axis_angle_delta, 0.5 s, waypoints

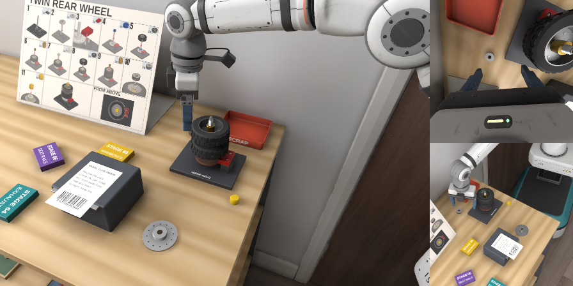R 699 -283 85, 1 0 -100, -21 98 0, 87. Camera 553 304 492, 10 -77 -63, -99 -17 4

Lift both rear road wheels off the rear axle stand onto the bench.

position: -3.0 5.6 6.0; rotation: 0.01 0.00 -1.00 20.5; gripper: 10.2
